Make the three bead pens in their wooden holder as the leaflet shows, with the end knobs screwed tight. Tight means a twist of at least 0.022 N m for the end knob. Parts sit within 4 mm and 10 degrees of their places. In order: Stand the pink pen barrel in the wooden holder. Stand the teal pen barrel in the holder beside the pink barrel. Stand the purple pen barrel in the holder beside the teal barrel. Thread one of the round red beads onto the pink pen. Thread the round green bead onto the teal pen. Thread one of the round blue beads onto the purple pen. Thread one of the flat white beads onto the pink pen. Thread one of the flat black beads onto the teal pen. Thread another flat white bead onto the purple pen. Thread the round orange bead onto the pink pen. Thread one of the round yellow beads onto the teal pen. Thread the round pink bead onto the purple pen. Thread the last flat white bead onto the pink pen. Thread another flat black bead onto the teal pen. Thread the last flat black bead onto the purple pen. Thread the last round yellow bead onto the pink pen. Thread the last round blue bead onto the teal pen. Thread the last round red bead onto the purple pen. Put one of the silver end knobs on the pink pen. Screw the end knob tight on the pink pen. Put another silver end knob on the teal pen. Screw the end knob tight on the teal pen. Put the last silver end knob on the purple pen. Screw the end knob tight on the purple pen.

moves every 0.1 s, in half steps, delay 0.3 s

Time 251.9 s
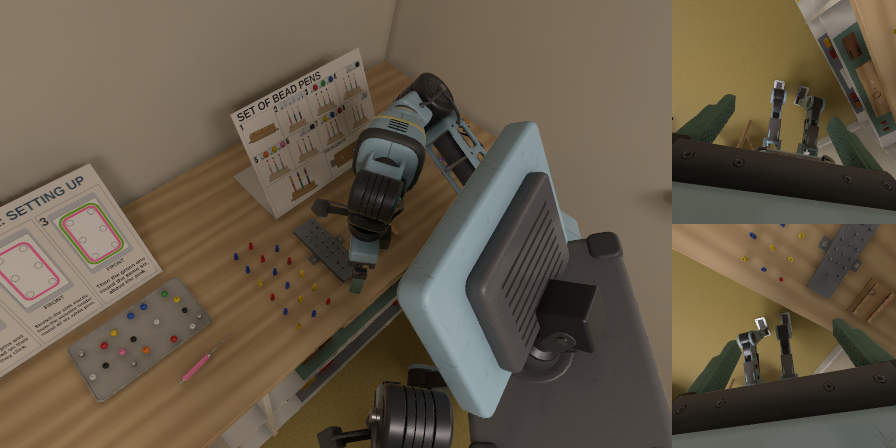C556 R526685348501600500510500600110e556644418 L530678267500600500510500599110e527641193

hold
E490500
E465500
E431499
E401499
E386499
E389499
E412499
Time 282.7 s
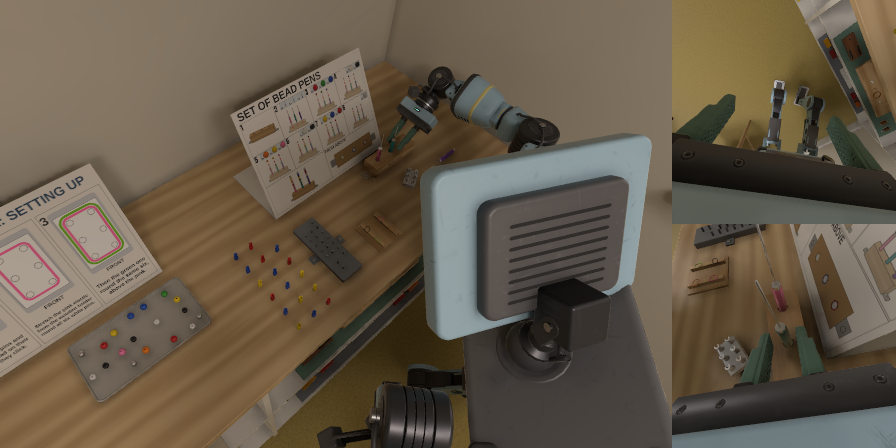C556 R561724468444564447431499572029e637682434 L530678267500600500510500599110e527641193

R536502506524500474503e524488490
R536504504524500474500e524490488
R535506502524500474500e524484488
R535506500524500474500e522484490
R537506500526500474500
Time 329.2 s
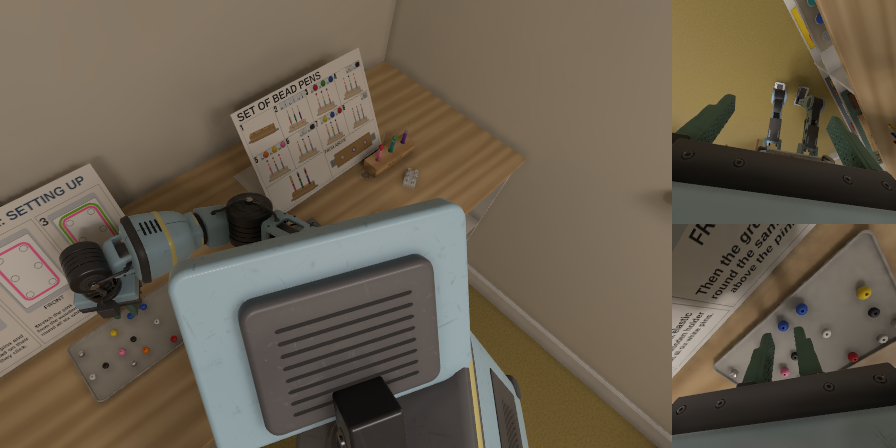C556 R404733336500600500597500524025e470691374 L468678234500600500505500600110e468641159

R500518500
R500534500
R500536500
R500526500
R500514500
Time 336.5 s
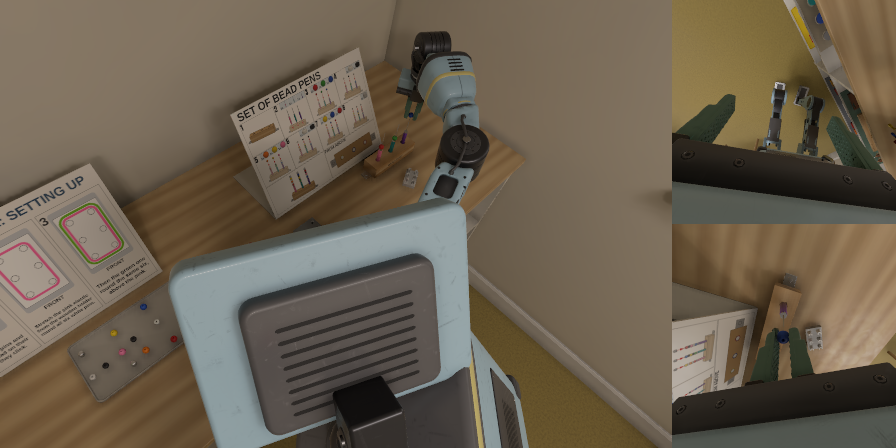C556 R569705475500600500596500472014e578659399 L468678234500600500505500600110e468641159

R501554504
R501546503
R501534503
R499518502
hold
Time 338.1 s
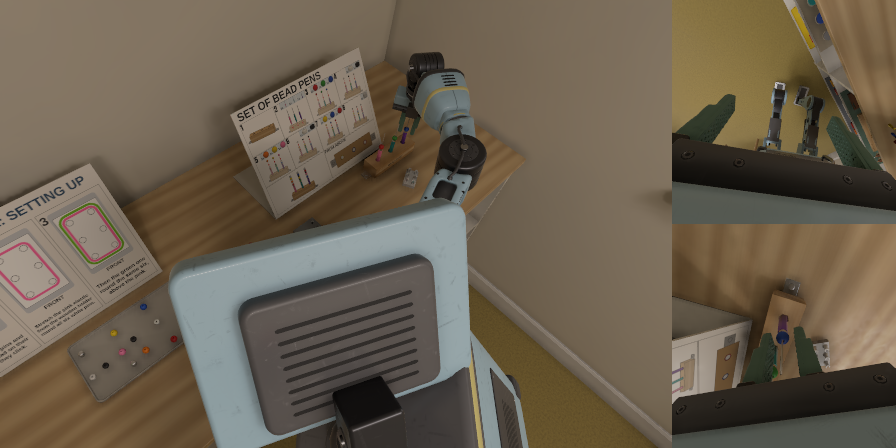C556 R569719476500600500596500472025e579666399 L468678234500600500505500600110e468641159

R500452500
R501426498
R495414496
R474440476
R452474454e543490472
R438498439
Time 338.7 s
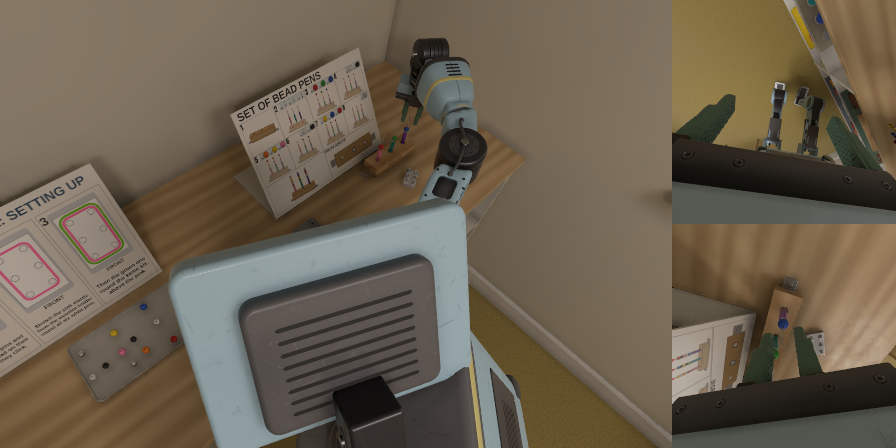C556 R569707476500600500596500472025e578662399 L468678234500600500505500600110e468641159

R428510433
R423516427
R421516427
R423516427
R423516427e508504494
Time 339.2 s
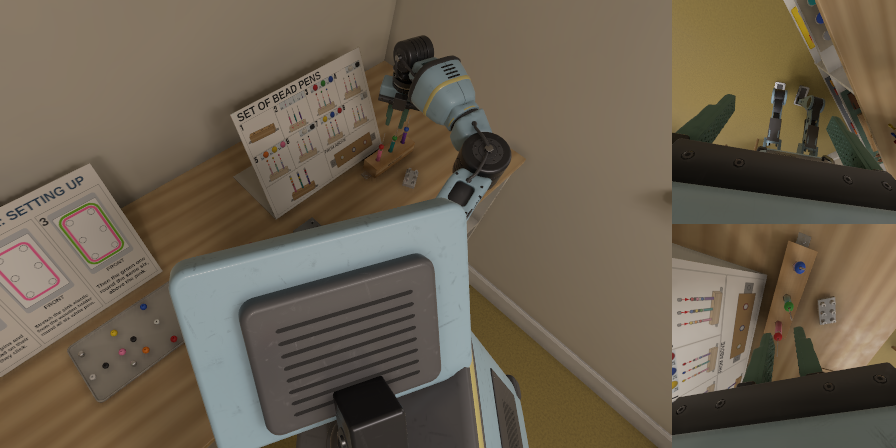C556 R554702462500600501596500472025e587657393 L468678233500600500505500600110e468641159

R421516427e503506499
R421516427e497504503
R423516427e491500508
R421516429e485502514
R421516429e476502519
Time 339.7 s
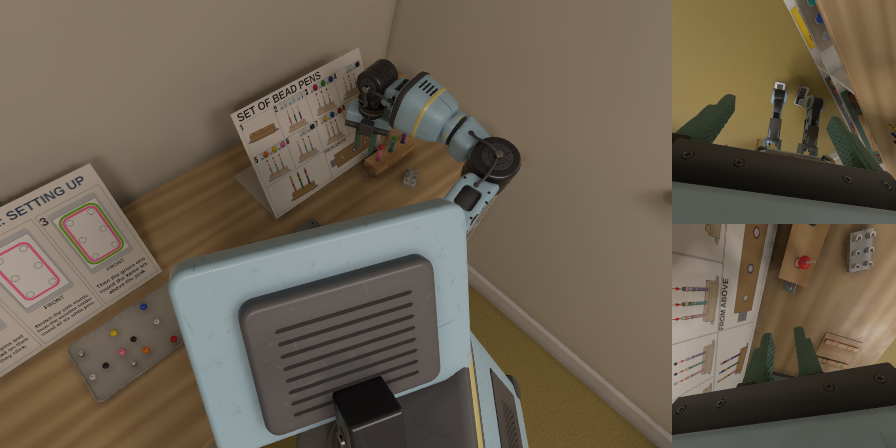C556 R531707440500600501596500472025e590657390 L468678233500600500505500600110e468641159

R423516429498500499497e471502522
R423516427500500500497e464504526
R423516427
R424516430
R423516429
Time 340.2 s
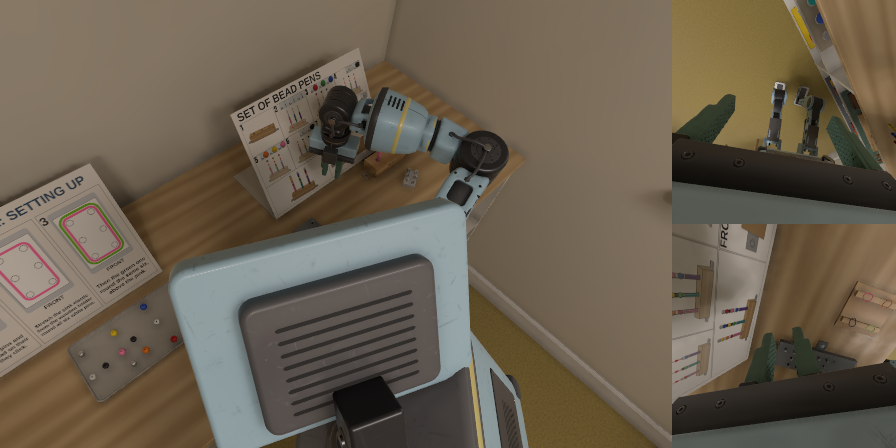C556 R510711420500600501596500472022e583658395 L468679233500600500505500600110e468641159

R423514429
R423514429e426526536
R423516429e416534535
R423516427e411536531
R424516430
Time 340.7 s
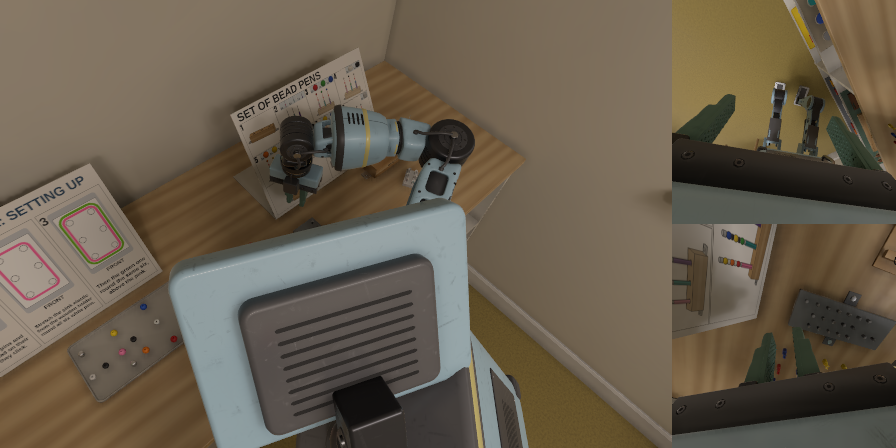C556 R491715402500600501596500472022e570659403 L468678234500600500505500600110e468641159

R424516430
R423516429
R423516427
R423514427
R423514429
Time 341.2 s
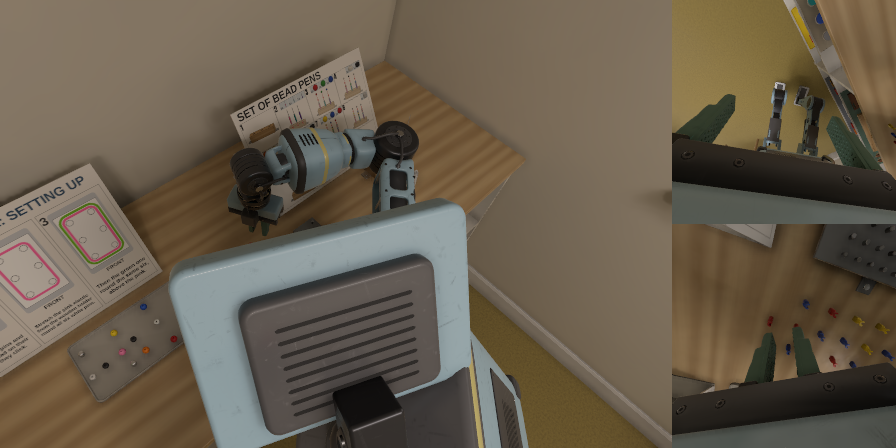C556 R470720383500600500596500472022e545670410 L468678234500600500505500600110e468641159

R423516429e393542472
R425516428e398532465
R425514428
R423516429
R423516429
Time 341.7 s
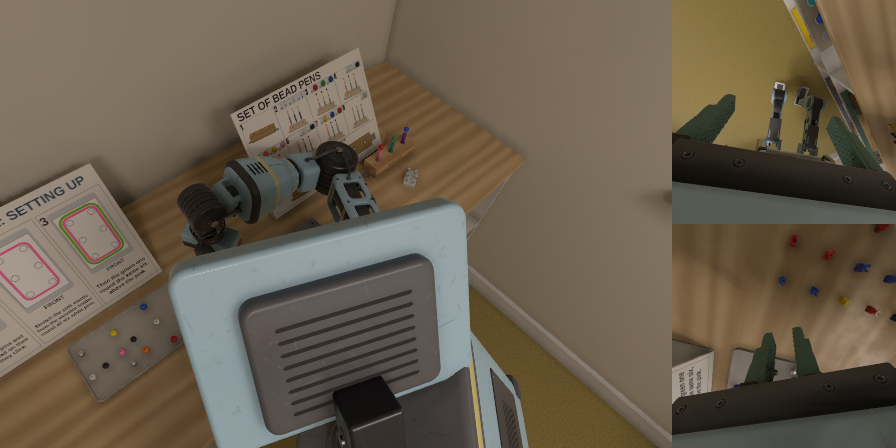C556 R447724361500600500596500472022e508685405 L468678234500600500505500600110e468641159

R425516428e417504445
R428516431e428494446
R434516440499500502500
R450520455
R467524472
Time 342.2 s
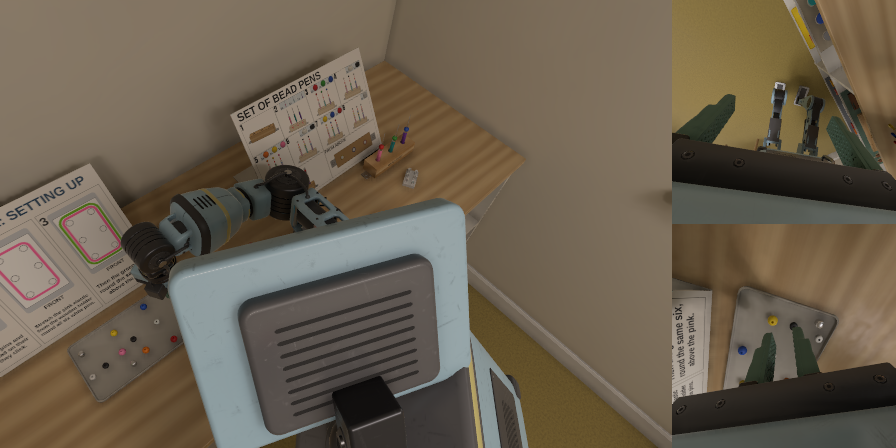C556 R426728341500600500596500472022e484689390 L468678233500600500505500600110e468641159

R484518486
hold
hold
hold
hold
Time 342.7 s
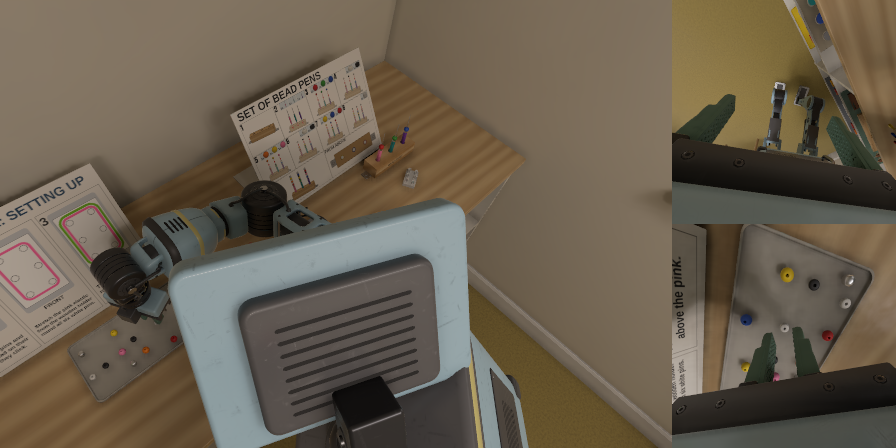C556 R418733334500600500596500472022e477691382 L468678234500600500505500600110e468641159

R500518500
R502534501
R502536501
R500528500
R500516500
hold
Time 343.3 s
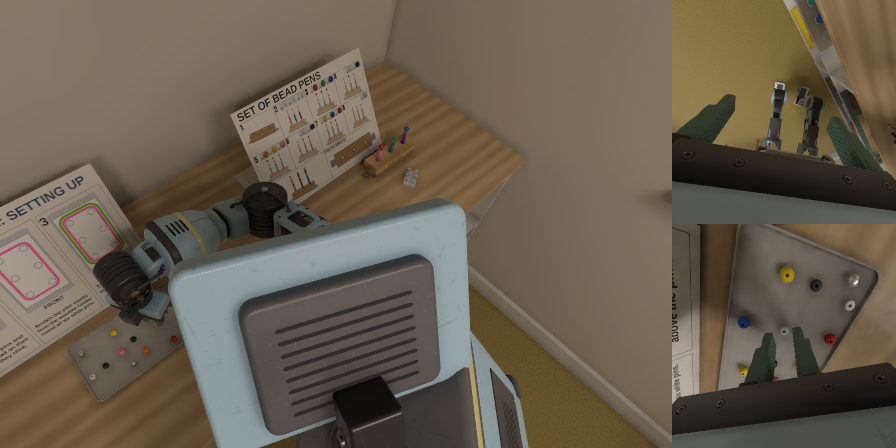C556 R419737334500600500596500472022e478693383 L468678233500600500505500600110e468641159

hold
R500500500500500500478
hold
hold
hold
hold
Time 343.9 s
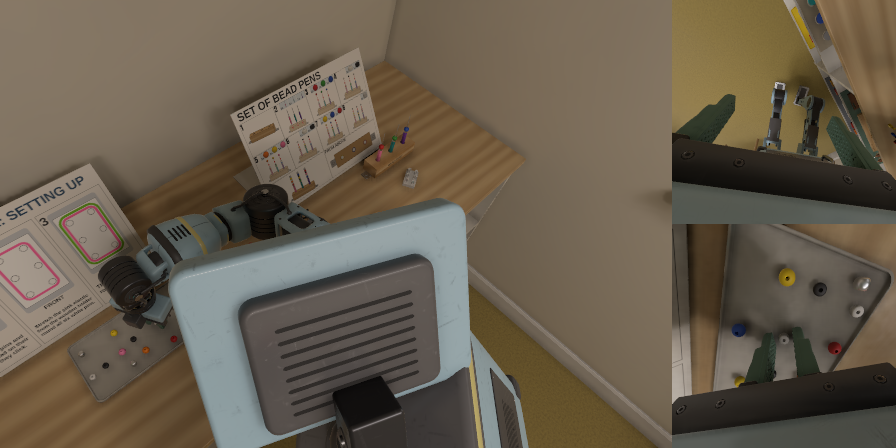C556 R419740334500600500596500472021e478694383 L468678233500600500505500600110e468641159

hold
R500478500
R505454504
R521436520
R538434536
R557450555
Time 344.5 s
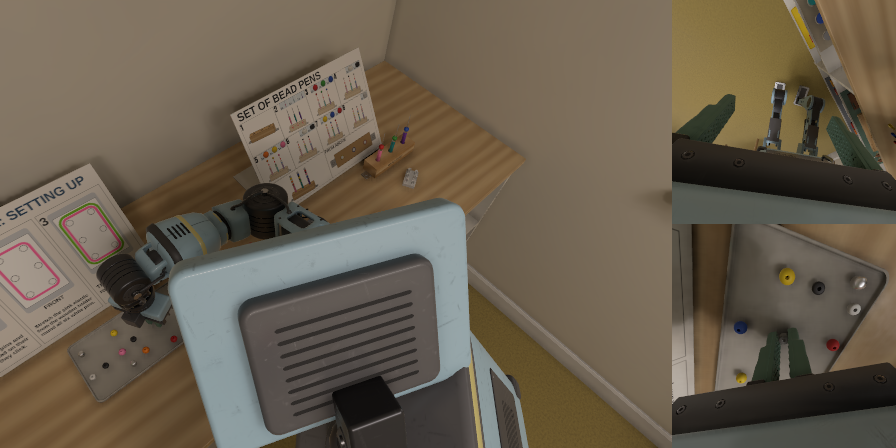C556 R419736334500600500596500472011e478692383 L468678233500600500505500600110e468641159

R570468566
R576480570
R577484573
R577484573
R577484573
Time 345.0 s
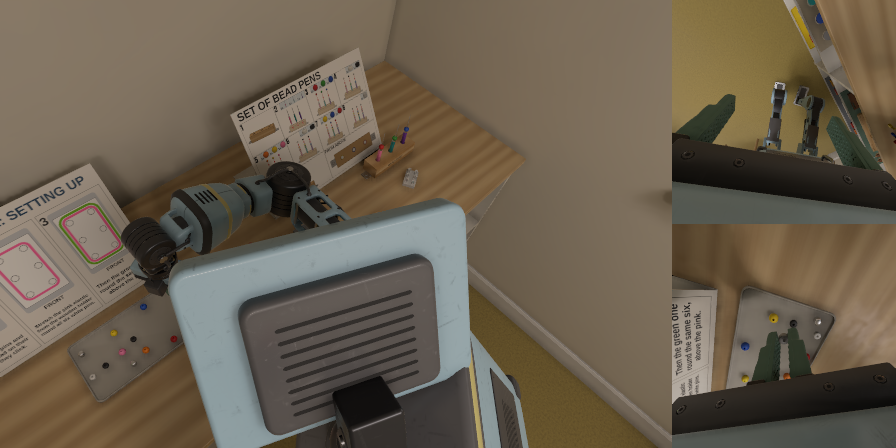C556 R435723349499600500596501472011e493687397 L468678234500600500505500600110e468641159

R577484573
R577484573
R577484571
R576484570
R575484572
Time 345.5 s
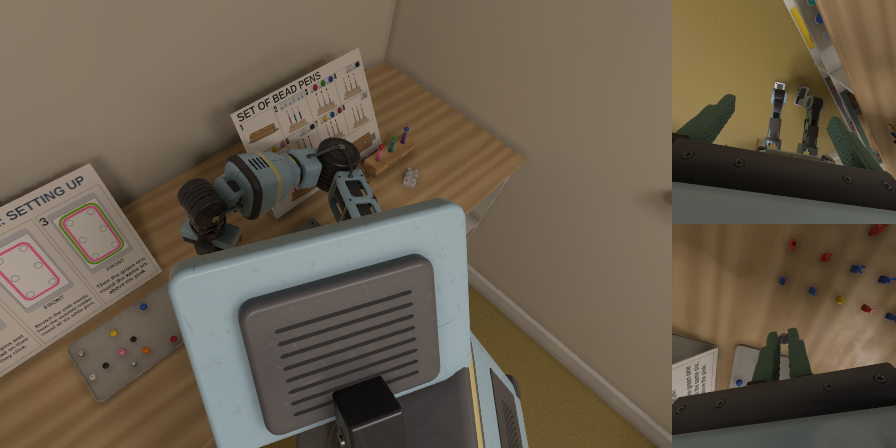C556 R453719367499600500596501472011e515681407 L468678234500600500505500600110e468641159

R575482572
R577482571e603466489
R577484571
R577484573
R577484573
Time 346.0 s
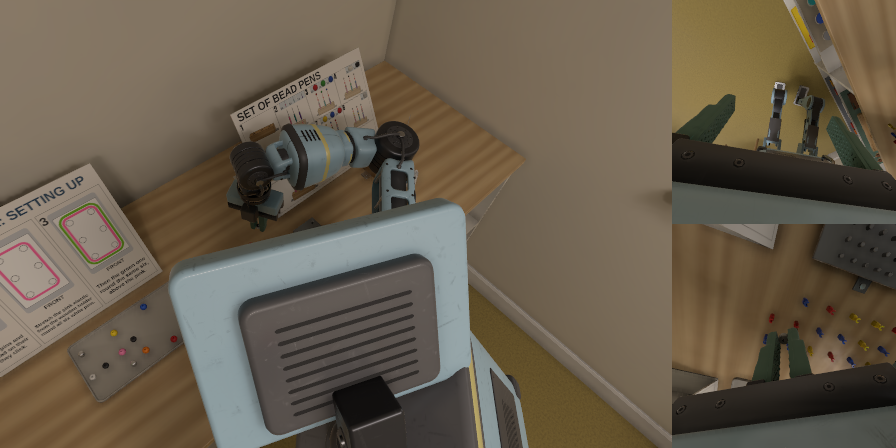C556 R474715387500600500596500472011e545670410 L468678234500600500505500600110e468641159

R575484572
R576484570
R577484573e562494468
R577482573e555500470
R575484572
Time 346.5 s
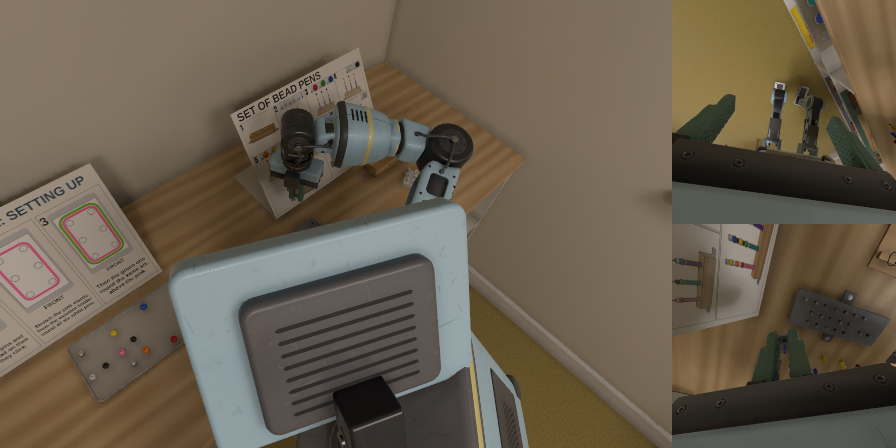C556 R495710407500600500596500472011e571663403 L468678233500600500505500600110e468641159

R576484570
R576484570
R577484571e525500481
R577484573e520502486
R577484573e511500491
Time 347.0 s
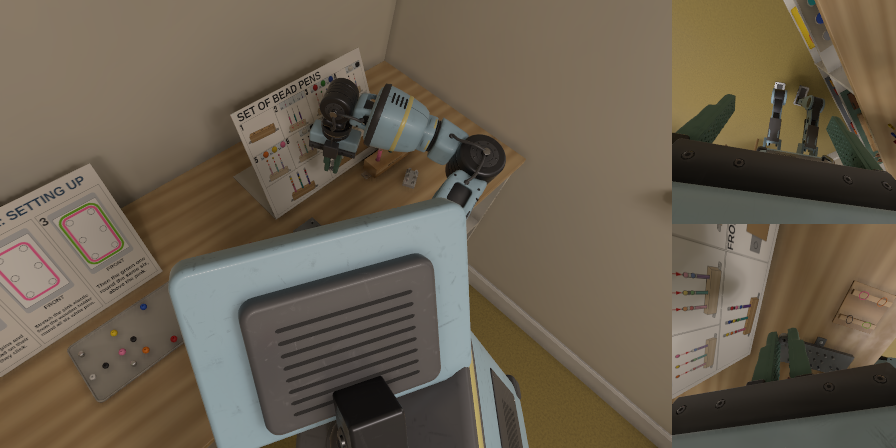C556 R518705428500600500596500472011e587661394 L468678233500600500505500600110e468641159

R576484570
R574484569
R570488566
R562494559
R543508542
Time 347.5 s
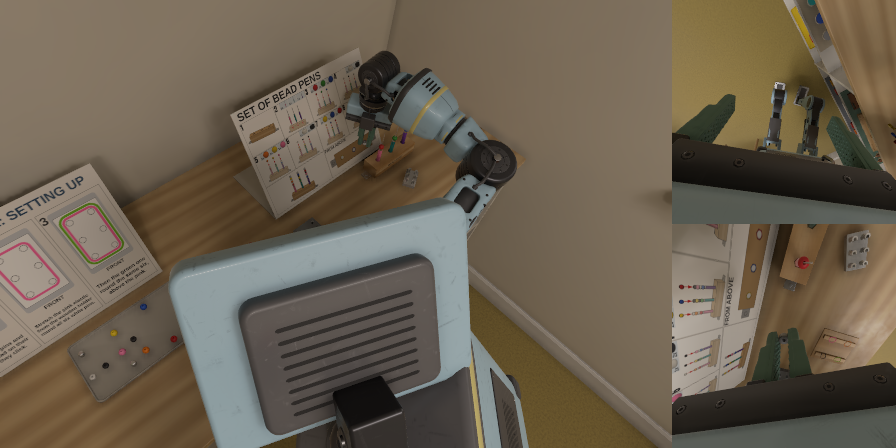C556 R537701446500600500596500472011e590661391 L468678234500600500505500600110e468641159

R522518522
R508514509500500500500
hold
hold
hold
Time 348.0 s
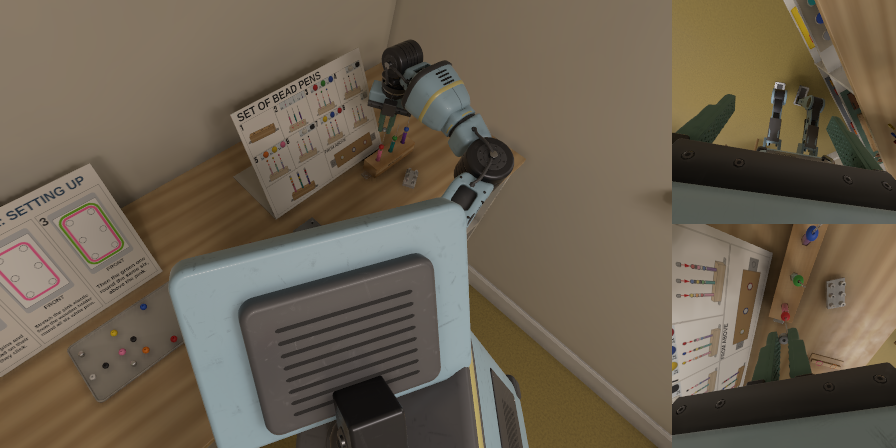C556 R549702458500600500596500472011e588660392 L468678234500600500505500600110e468641159

R503502499
R503506499
R503508499
R501508498e502510501
R500508500
R500506500
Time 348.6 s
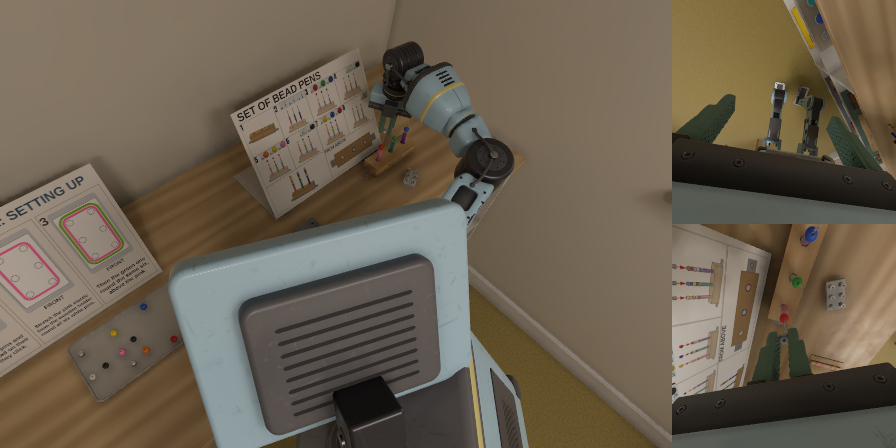C556 R549703458500600500596500472011e589661392 L468678233500600500505500600110e468641159

R500504500
hold
hold
hold
R500512500
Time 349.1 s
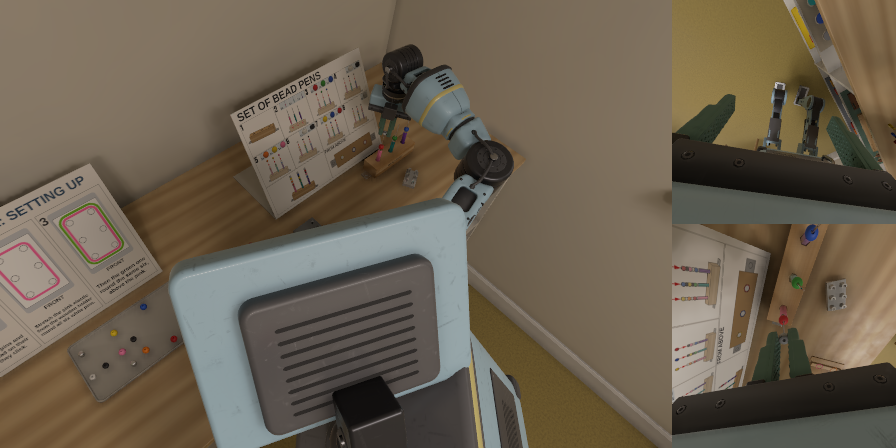C556 R549705458500600500596500472011e589662392 L468678233500600500505500600110e468641159

R499528502
R499538502
R499542502
R500534500
R498524499500500500510
R500512500
